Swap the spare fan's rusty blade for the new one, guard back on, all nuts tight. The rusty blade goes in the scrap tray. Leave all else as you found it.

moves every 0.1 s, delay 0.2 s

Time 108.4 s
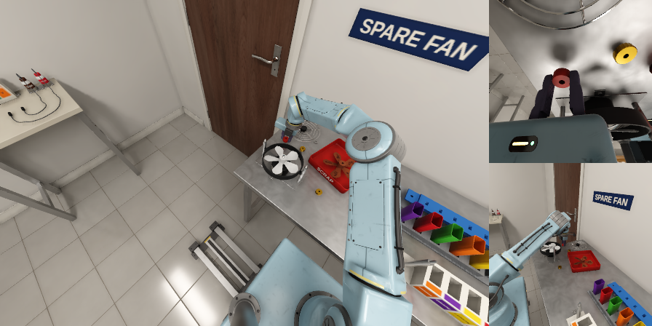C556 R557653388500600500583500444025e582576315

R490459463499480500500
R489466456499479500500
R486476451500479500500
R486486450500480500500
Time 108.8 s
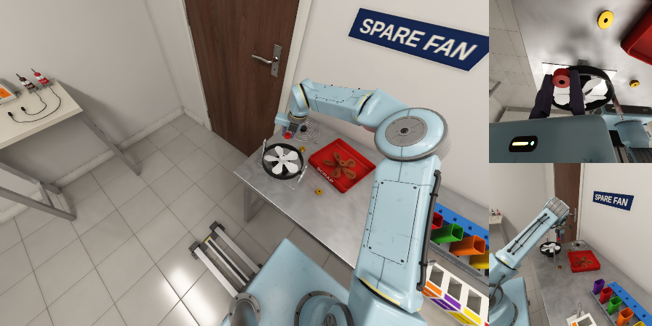C556 R553635374500600500595500470025e587558304

R489499460499484500500
R492508471499489500500
R495512484499494501500
R498509494
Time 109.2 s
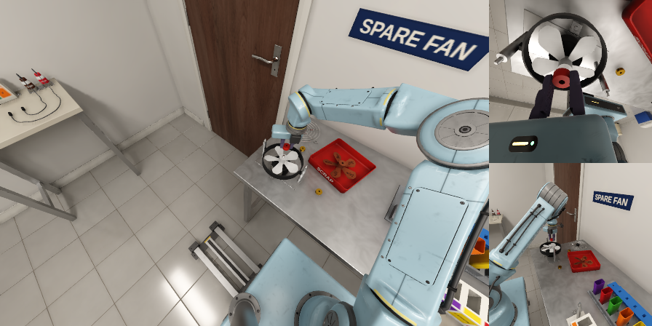C556 R548633356500600500600500494025e590548295

R500506499500499500500
R500502500
hold
hold
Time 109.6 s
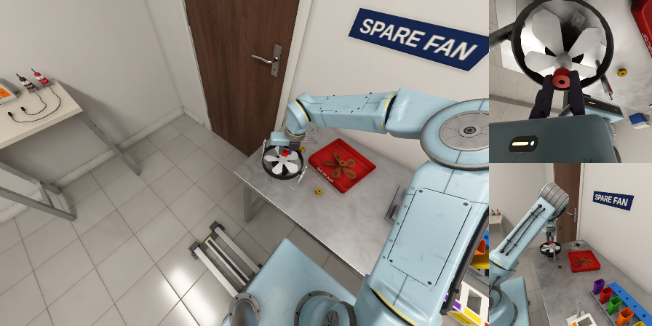C556 R548635354500600500600500497025e590549295

hold
R500501500
R500503500
R500505500
R500507500
R500506500
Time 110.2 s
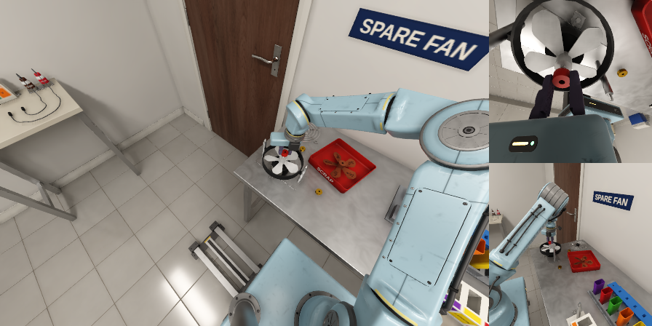C556 R548637354500600500600500497025e590549295

R500504500
R500502500
hold
hold
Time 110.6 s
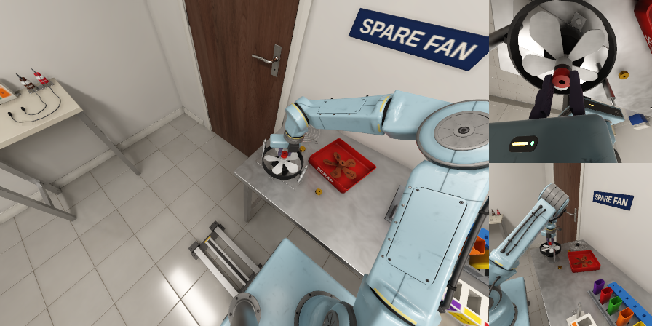C556 R548638354500600500600500497025e590550296

hold
R500503500
R500505500500504500500
R500504498500522500500e484489497
R499502496500541500500e474481493
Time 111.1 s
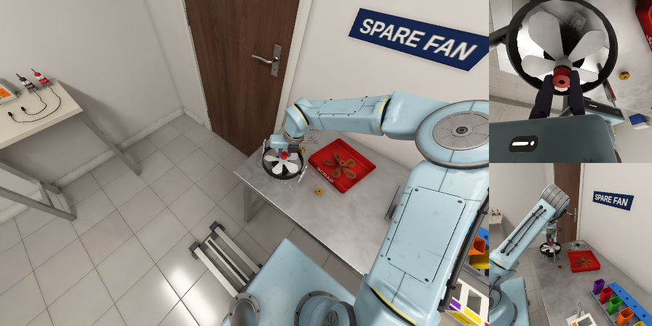C556 R548639354500600500600500495025e590550296

R498502496500550500500e477484494
R497502496500552500500
R496502497499553500500
R495502498499554500500
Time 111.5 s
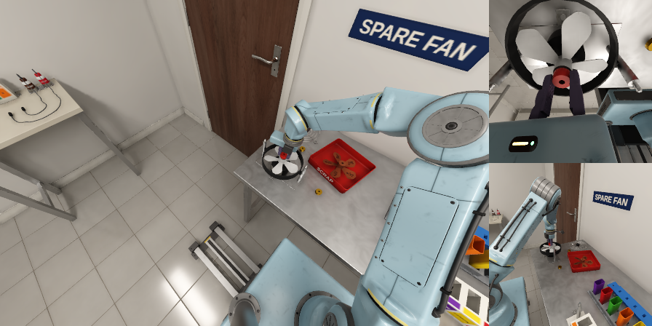C556 R547640353500600500575500433025e581544294

R495502499499553500500
R494502500499554500500
R494502501499555500500
R494502503499555500500
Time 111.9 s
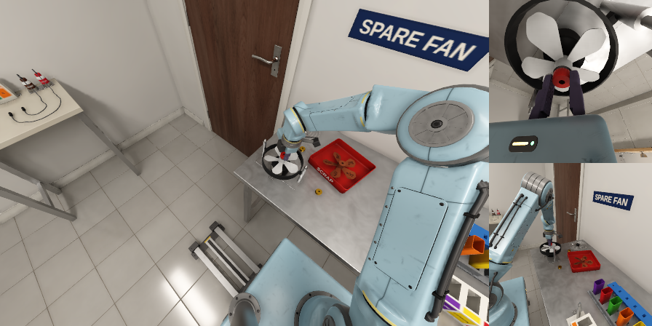C556 R545640351500600500503500400025e573540292

R494502504499557500500
R495502506499558500500
R495501507499558500500
R497501508499559500500
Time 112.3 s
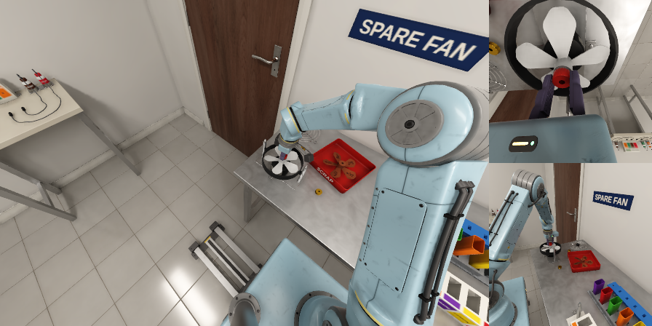C556 R542640352500600501427501432025e564538292

R498501509499560501500
R500501509499559501500
R501500509499560501500
R502499509500559501500
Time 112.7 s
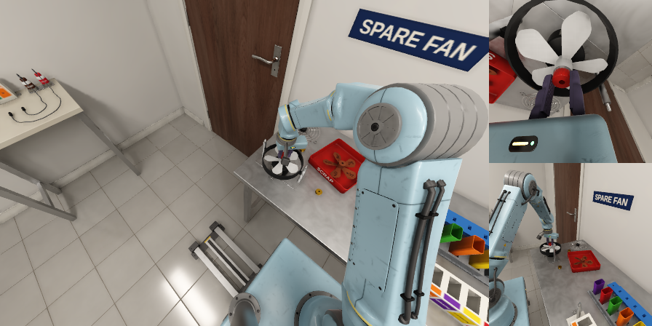C556 R542640354500600500401500513025e555538292

R504499508500559500500
R505498507500559500500
R506497506500558500500
R504497504500537500500
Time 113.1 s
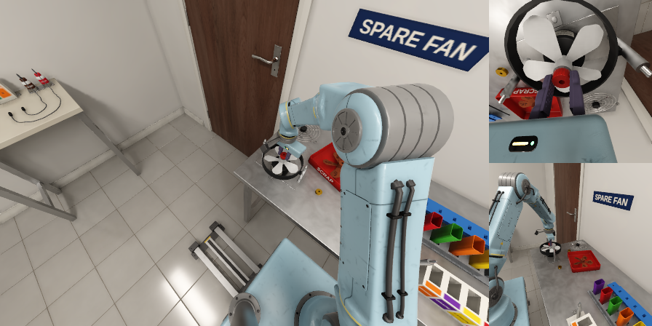C556 R543640357500600500458500591025e547539292

R502497503500513500500
hold
hold
R500498504500500500510
